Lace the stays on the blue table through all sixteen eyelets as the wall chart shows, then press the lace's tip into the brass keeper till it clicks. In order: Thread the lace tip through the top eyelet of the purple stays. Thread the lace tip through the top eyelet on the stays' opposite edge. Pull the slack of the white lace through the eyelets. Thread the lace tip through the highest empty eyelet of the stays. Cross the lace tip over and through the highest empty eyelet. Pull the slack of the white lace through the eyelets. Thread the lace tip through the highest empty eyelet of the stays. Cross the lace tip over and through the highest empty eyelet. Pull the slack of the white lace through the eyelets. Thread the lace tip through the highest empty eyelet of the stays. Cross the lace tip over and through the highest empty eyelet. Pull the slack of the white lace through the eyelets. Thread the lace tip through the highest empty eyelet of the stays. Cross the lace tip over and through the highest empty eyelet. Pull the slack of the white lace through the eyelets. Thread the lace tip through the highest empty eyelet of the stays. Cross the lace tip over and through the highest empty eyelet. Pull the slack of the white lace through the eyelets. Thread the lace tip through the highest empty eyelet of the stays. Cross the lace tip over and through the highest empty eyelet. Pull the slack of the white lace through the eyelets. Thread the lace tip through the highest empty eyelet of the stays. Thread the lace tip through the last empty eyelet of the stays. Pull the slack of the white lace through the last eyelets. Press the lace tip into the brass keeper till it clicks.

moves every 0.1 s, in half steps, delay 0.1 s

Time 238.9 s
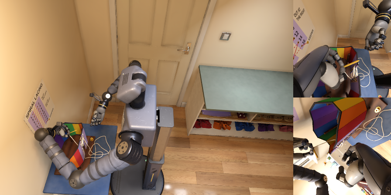C552 R435812430479473406470593480006t517532606i518562608m506543574r490540566l479539559e502780539 L403810411554584497527479406000t518463606i520448608m507456566r490458559l478459553e434788335

L500512530485542526500e469460534
L500508520491526515500i500503499e477466517
Lm500500501
R500500497 Lt500498499i500502499r500501501l500501501
hold
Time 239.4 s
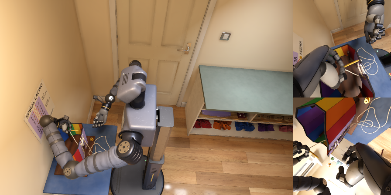C552 R437815430469472409481595477006t517532606i518562608m506543574r490540566l479539559e503780540 L403813417536590474504471404000t518463606i519449608m507456566r490458559l478459553e428781343

L501500498500500500500m500500501
hold
hold
L500498500
hold
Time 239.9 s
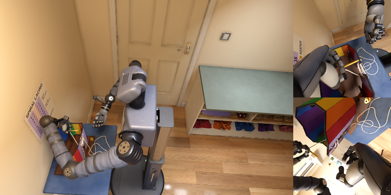C552 R437815430469472409481595477006t517532606i518562608m506543574r490540566l479539559e502780539 L403813417536590474504471404000t517463606i519448608m507456567r490459560l478460554e428781343

hold
R486544495503500492500e490524487 L500546500
R473586492505500486500e482550471 L499590504
R466606491505500484500 L498612506500502500500
R466604491506498482500 L496608505502502501500
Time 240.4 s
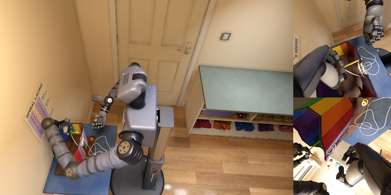C552 R434824429468475409485597479006t517532606i518562608m506543574r490540566l479539559e501785536 L403822417536590474504471404000t517463606i519448608m507456567r490459560l478460554e430785344

R467598490506498482500 L500600503
R468586485505500486500 L503588502t501497499i501503498
R470560480505500491500 L502566501i501504498
R472534474 L502548501t501496498m500500499
R476520472 L500536500t500496499r499499499
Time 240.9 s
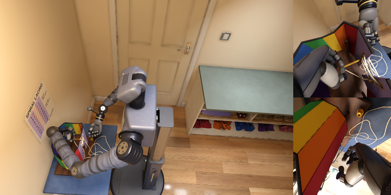C552 R425847425466483407498598483006t517532606i518562608m506543574r490540566l479539559e496800525 L403847418535590474503472404000t518463606i519449608m507456567r490459560l478460554e435793348

R482514471 L500530500t500497499i500503498r499500500
R488506473 L500518500m499500501
R495502474 Lr500500501
R498500473
R497498475
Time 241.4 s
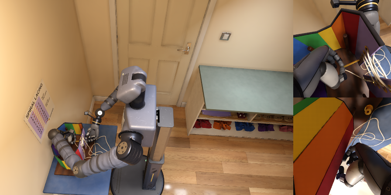C552 R421850417466484407499599483006t517532606i518562608m506543574r490540566l479539559e490804519 L402854418535590475503472404000t517463607i519449608m506456567r490459560l478460554e436794349

R499500484
hold
hold
hold
hold
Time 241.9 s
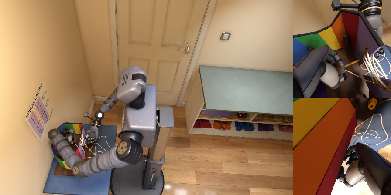C552 R421850414466484407499599483006t517532606i518562608m506543574r490540566l479539559e489805517 L403853418535590475503472404000t517463607i519449608m506456567r490458560l478460554e436794349

hold
L502500501
L504500501
L507502501
L510502500500500497500
L513502500499498494500
L516500499498498493500
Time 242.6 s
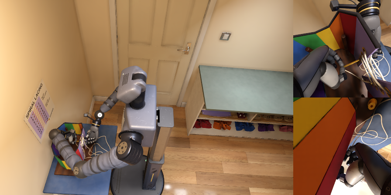C552 R421850414466484407499599483006t517532606i518562608m506543574r490540566l479539559e489805517 L404854418536590475503472404000t517463607i519449608m506456567r490458560l478460554e437795349

L517498501498498493500
L518494503499498492500
R500500500501500498500 L518494503499496492500
R500500503501500496500 L519496502498498493500
R502498507499500492500 L518500499496498492500
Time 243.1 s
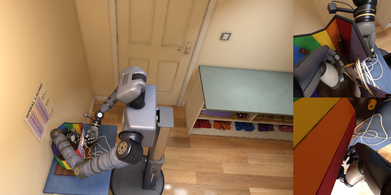C552 R421850414466485407499599484006t517532606i518562608m506543574r490540566l479539559e488805517 L409853419543587474504470405000t517463607i519449608m506456567r490458560l478460554e438796349

R504498511500500487500 L520502500497498490500
R503498512499500484500 L522502502499496489500
R503500512498500486500 L523500503497496490500
R502500507499500492500 L516500499
hold
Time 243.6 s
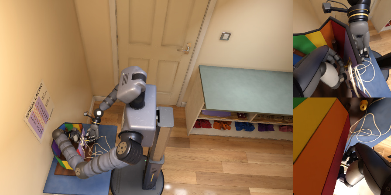C552 R421850417464488407511598483006t517532606i518562608m506543574r490540566l479539559e488803520 L415853419550582473503467406000t517463607i519448608m506456567r490458560l478460554e439797349

hold
Rt500504500i500496500
Rt500505500i501495500
Ri501495500
Ri501495500
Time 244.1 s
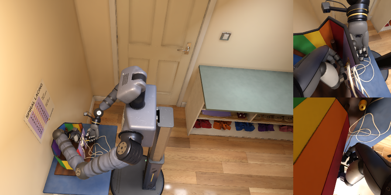C552 R421850417464488407511598483000t517536606i518559608m506543574r490540566l479539559e488803520 L415853419550582473504467406000t517463607i519448608m506456567r490458560l478460554e439798349

Ri500495500
Rt500501500i500495500
Rt500502500i500496500
Rt500499499i500499499
Rt501501498i501497498m500500499r500500498l500500499
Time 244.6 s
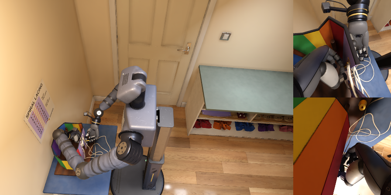C552 R422850417464488407511598483000t517537607i519553609m506543574r490540566l479539559e488803520 L415853419550582473503467406000t517463607i519448608m506456567r490458560l478460554e439798349

Rt501502498i501497497m500500497r500500497l500500497
Ri501496498
Rt500503499m500500497r500500497l501500497
Rm500500497r500500497
R500498500m500500497r500500497l501501498
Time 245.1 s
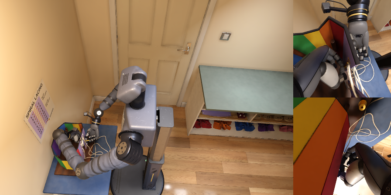C552 R422850417464488407511598483000t518537606i520553608m506543571r490540562l479539556e488803520 L415853419550582473503467406000t517463607i519448608m506456567r490458560l478460554e439798349

Rm500500497l500501498
Rm500500497r499501498
Rl500501499
hold
Rm500501499r500501499l500501499
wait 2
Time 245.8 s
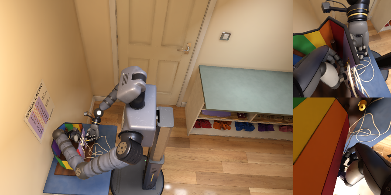C552 R422850417464488407511598483000t518537606i519553608m506544565r490541558l478541553e488803520 L415853419550582473503467406000t517463607i519448608m506456567r490458560l478460554e439798349

Lt500499499i500502499
Lt500501500i500501500
Rt500502499r500501500 Lt500502500i500498500
Rt500501500i500498499m500500501l500500501 Lt500503500i500497500
Rm500500502r500500501l500499501 Lt500504500i499496500
R500498500t500501499l500499502 Lt500506500i499491500m500500502r500500502l500500502
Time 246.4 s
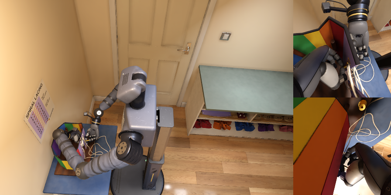C552 R422850417464488407511598483000t518537606i519553608m506544566r490542559l478541553e488803520 L415853419550582473504467406000t517465606i519446609m506456567r490458560l478460554e439798349

Rr500499501 Lt500503500r500501503l501501503
Rr500500501 Lm500500502r500502503
Rm500500501l501500500 Lt500499500m500500502r500501503l501501503
Li500500499m500500502
R507498501 L496492502m500500502r500500502
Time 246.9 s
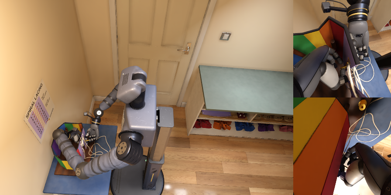C552 R422850417464488407511598483000t518537606i519553608m506544568r490541560l479540555e488803520 L415853419550582473504467406007t517468606i518438608m506456570r490460564l479461558e439798349

R523496503 L486478505502502501500m500500502l500500501
R536494503 L478472503502506507500m500500502r500500501
R539494505e512484520 L470474497505512514500m500500502
R539494508500496500500i500497499e512482520 L467474490505514516500
R539494512500492500500 L467468487505512514500m500500501
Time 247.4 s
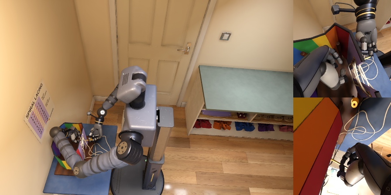C552 R429849418465488407511598483000t518537606i519552608m506544568r490542560l479540555e490801523 L409848419543586472500469405006t517468606i518438608m506456573r490460566l479461559e437795349

R538494517501486498500t500502500 L477452484506508512500e485478473
R534494524501480498500 L491428485507502511500
R535492527500474500500t500503499 L508410486507496511500
R535492530500472500500 L519398489510490510500
R534490534501472498500 L526394490511488511500
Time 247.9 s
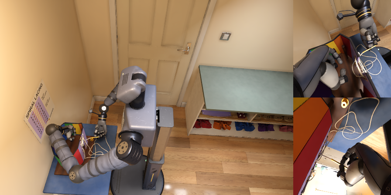C552 R439847424481489403515598486000t518537606i519552608m506544568r490542560l479540555e494796528 L406830415532592477501475403006t517468606i518438608m506456574r490460566l479461560e434790341

R532488537502472497500 L527394491513488513500
R528484542501474496500 L522418494511492509500
R524480547502474494500 L511460499
R521478552502474494500 L502492501
R518478552503472492500t500503498i501497498
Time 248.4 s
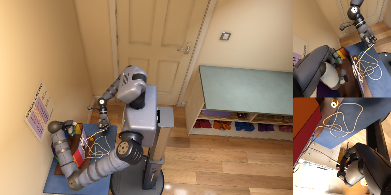C552 R448843435504491400521597493000t518537606i519552608m506544568r490542560l479540555e494788534 L411811414526596487510484402006t517468606i518438608m506456574r490460566l479461559e435787331

R520480553502472491500t500504498m500500499r500500499
R521478552502474491500
R517482541502480494500l500500499
R508490519i500496498m500500499
R502498504500496500500i500497498
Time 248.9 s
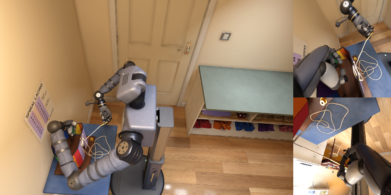C552 R453838447524493403528596500000t518537606i520552608m506544567r490541559l479540554e492781538 L411811414527595487509484402006t517468606i518438608m506456574r490460566l479461560e434787332

Rt500503499
Rm500500501l500500501
Rr500500501
hold
hold
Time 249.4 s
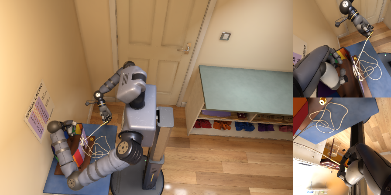C552 R453838447525493404528596500000t518537606i519552608m507544567r490541560l478540554e492781538 L411811414527595487509484402006t517468606i518438608m506456574r490460566l479461559e434787332

Lt500501501i499498502m500500501
Lt501508509i499490511m500501510r500500503l501500501
Lt501522517i498475517m498488533r499498527l501502514
Lt501535515i502465513m497458547r497472551l499490538
Lt499531507i504470504m498445537r497444549l493458546
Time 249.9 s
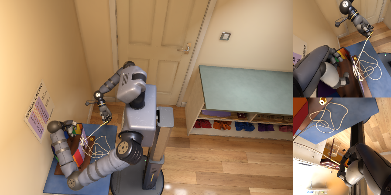C552 R453838447525493404528596500000t518537606i519552608m507544567r490541560l478540555e492781538 L411811414527595487509484402034t518484621i516418624m505452599r489461585l480464570e434787332

Lt498520500i505484499m500457515r499445525l492438527
Lt497509499m501478501r500466504l495451504
L500500500500498500500t498505499m500488500r501484498l499475493
Lm500493500r500490498l500490495
Lr500494499
